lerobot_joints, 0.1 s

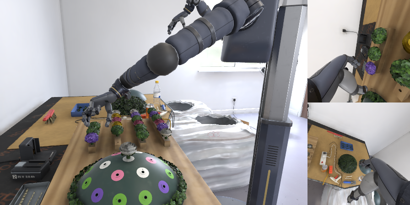R joints 69 77 -28 114 81 -98 30, 456 -393 604, 0 0 -100, 100 0 0, 96, tips 15 -12 123, 21 106 124, 4 106 125, -13 107 122, -28 104 102. L joints 50 42 -77 85 11 -86 55, 567 374 190, -16 60 -78, -97 -26 0, 68, tips 15 -5 124, 24 -88 125, 6 -88 125, -10 -40 66, -21 -39 60. Torso joints 837. Base. Camera 71 1004 471, 36 -90 -24, -93 -37 1
{"right_j1.pos": 68.8, "right_j2.pos": 76.6, "right_j3.pos": -28.2, "right_j4.pos": 113.8, "right_j5.pos": 81.3, "right_j6.pos": -98.4, "right_j7.pos": 29.8, "right_grip.pos": 100, "right_thumb_x.pos": 14.9, "right_thumb_y.pos": -12.0, "right_thumb_z.pos": 123.1, "right_index_x.pos": 21.1, "right_index_y.pos": 105.6, "right_index_z.pos": 124.2, "right_middle_x.pos": 3.9, "right_middle_y.pos": 106.3, "right_middle_z.pos": 125.3, "right_ring_x.pos": -12.5, "right_ring_y.pos": 106.7, "right_ring_z.pos": 121.6, "right_little_x.pos": -28.1, "right_little_y.pos": 104.4, "right_little_z.pos": 102.2, "left_j1.pos": 50.0, "left_j2.pos": 42.2, "left_j3.pos": -77.2, "left_j4.pos": 85.2, "left_j5.pos": 11.1, "left_j6.pos": -85.9, "left_j7.pos": 55.3, "left_grip.pos": 71, "left_thumb_x.pos": 14.7, "left_thumb_y.pos": -5.2, "left_thumb_z.pos": 124.3, "left_index_x.pos": 23.5, "left_index_y.pos": -88.2, "left_index_z.pos": 125.2, "left_middle_x.pos": 6.4, "left_middle_y.pos": -88.4, "left_middle_z.pos": 125.2, "left_ring_x.pos": -9.7, "left_ring_y.pos": -40.1, "left_ring_z.pos": 65.8, "left_little_x.pos": -21.4, "left_little_y.pos": -38.9, "left_little_z.pos": 59.6, "t1.pos": 836.9, "forward.pos": 0.0, "left.pos": 0.0, "turn_left.pos": 0.0}

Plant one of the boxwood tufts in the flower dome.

{"right_j1.pos": 68.6, "right_j2.pos": 76.8, "right_j3.pos": -28.1, "right_j4.pos": 113.9, "right_j5.pos": 81.4, "right_j6.pos": -98.3, "right_j7.pos": 29.8, "right_grip.pos": 100, "right_thumb_x.pos": 14.9, "right_thumb_y.pos": -12.0, "right_thumb_z.pos": 123.1, "right_index_x.pos": 21.1, "right_index_y.pos": 105.6, "right_index_z.pos": 124.3, "right_middle_x.pos": 3.9, "right_middle_y.pos": 106.3, "right_middle_z.pos": 125.3, "right_ring_x.pos": -12.6, "right_ring_y.pos": 106.7, "right_ring_z.pos": 121.6, "right_little_x.pos": -28.1, "right_little_y.pos": 104.3, "right_little_z.pos": 102.2, "left_j1.pos": 52.6, "left_j2.pos": 33.1, "left_j3.pos": -79.6, "left_j4.pos": 73.1, "left_j5.pos": 9.8, "left_j6.pos": -83.7, "left_j7.pos": 53.5, "left_grip.pos": 71, "left_thumb_x.pos": 14.9, "left_thumb_y.pos": -5.5, "left_thumb_z.pos": 124.2, "left_index_x.pos": 23.5, "left_index_y.pos": -88.4, "left_index_z.pos": 125.2, "left_middle_x.pos": 6.4, "left_middle_y.pos": -88.6, "left_middle_z.pos": 125.2, "left_ring_x.pos": -9.7, "left_ring_y.pos": -40.2, "left_ring_z.pos": 65.7, "left_little_x.pos": -21.2, "left_little_y.pos": -38.8, "left_little_z.pos": 59.5, "t1.pos": 837.5, "forward.pos": 0.0, "left.pos": 0.0, "turn_left.pos": 0.0}
